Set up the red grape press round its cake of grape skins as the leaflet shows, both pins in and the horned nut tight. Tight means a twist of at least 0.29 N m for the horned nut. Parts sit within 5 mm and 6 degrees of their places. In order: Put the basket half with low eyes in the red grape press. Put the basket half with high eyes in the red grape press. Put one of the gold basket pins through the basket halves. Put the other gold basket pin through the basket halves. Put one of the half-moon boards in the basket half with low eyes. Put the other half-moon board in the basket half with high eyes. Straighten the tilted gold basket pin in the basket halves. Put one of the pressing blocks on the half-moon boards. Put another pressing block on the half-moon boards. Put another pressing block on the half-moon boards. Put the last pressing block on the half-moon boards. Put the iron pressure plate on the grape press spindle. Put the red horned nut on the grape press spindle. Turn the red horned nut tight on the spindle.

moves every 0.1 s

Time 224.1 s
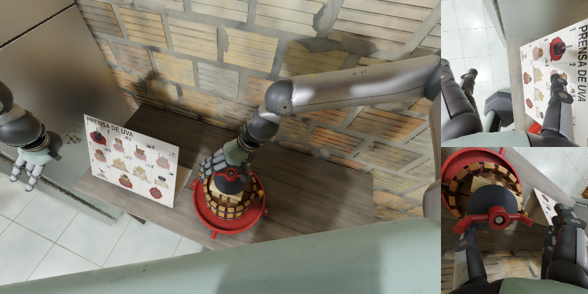C558 R504648325463593494408463485126t500424644i523574646m500574647r477570650e600556321 L375635327464591522551500586126t500576645i523398629m500426646r477399630e362538259

R497485509498504499500
R497474507
R501467503500500500500t500500501
R514468502503495498500t500501501
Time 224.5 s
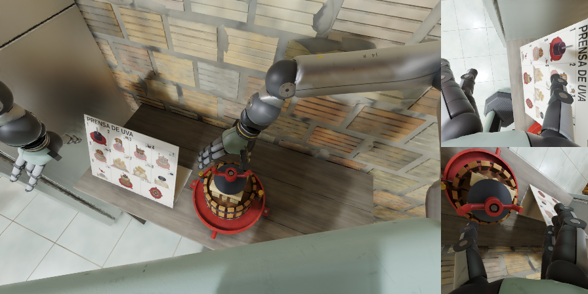C558 R503637328464593494408463487126t500423644i523574646m500574647r477570650e600550322 L375635328464591522551500586126t500576645i523398629m500426646r477399630e362538259

R528475502506489495500
R542487502508483493500e518481488
R550498503509479492500e521486485
R554503503509476491500e521491484
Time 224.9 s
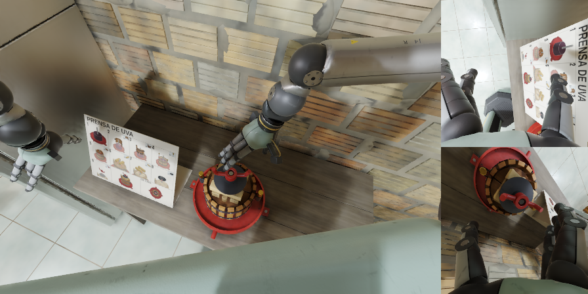C558 R523633330475597498412477458126t500424645i523574646m500574647r477570650e608543316 L375635328464591522551500586126t500576645i523398629m500426646r477399630e362538260

R555503503509475490500e521493483
R554503504508475490500e521495482
R554504503507475489500e520497482
R553504503506475489500e519498482
